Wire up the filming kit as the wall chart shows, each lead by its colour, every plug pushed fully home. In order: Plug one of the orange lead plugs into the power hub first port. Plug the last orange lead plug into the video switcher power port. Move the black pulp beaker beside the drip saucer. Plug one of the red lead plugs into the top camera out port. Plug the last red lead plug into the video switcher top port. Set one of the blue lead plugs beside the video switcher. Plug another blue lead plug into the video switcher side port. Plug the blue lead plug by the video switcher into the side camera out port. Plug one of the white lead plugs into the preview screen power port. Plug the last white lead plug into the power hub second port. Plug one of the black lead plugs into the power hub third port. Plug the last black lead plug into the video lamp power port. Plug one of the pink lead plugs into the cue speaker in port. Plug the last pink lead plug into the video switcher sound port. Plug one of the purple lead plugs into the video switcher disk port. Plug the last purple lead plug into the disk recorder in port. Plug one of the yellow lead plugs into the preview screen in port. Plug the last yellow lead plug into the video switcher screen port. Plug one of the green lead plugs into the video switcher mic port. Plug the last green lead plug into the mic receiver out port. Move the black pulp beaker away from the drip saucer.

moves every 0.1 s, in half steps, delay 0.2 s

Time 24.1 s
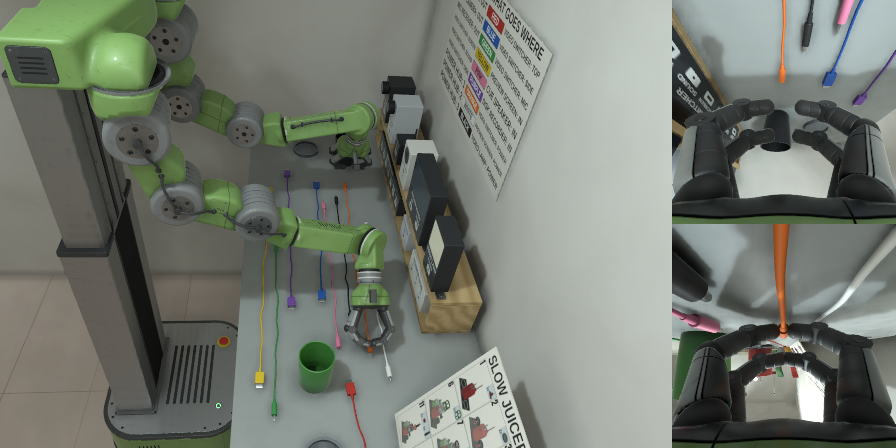C543 R542762428506560421600500507006t518489630i518511630m482505632r482495632e470691461 L529739577496591542400500492019t518518631i518482630m482482630r482518630e454692549

R497492517t500513492i500480487m500478484r500522484 L499516498
R498502508m500479484r500521484 L499508498
Rt500509495i500486492m500484490r500516490 L499502498500502500500
Rt500508495i500487492m500485490r500515490
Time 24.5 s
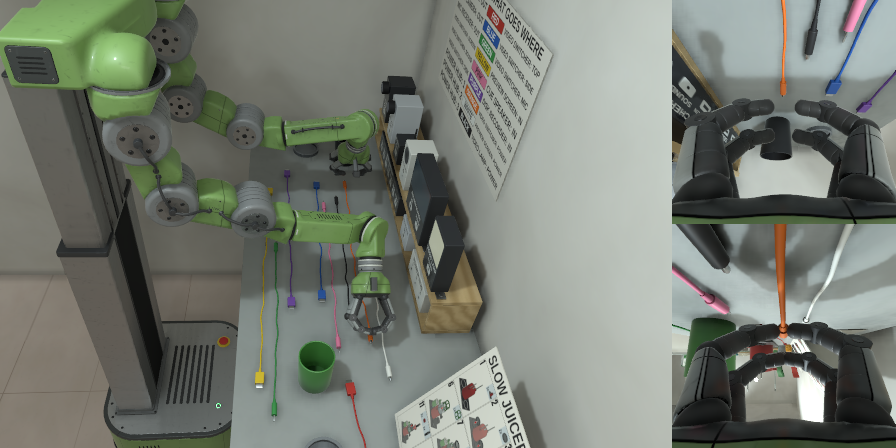C543 R541756432505561421600500507006t518489630i518511631m482505632r482495632e468690462 L529745577496591542400500492019t518518631i518482630m482482630r482518630e455693549

hold
hold
L498502504504500499500
L497506509509500499500
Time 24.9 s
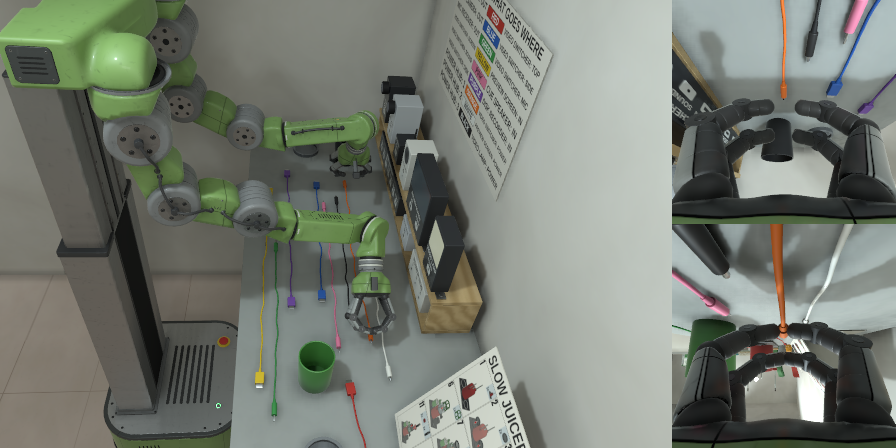C543 R541757432505561421600500506006t518489631i518511631m482505632r482495632e469690463 L530745577496591542400500492019t518518631i518482630m482482630r482518630e454694549

L499516516517500500500
L497524521526500502500
L496534527533500502500
R497498499 L496538527536500502500
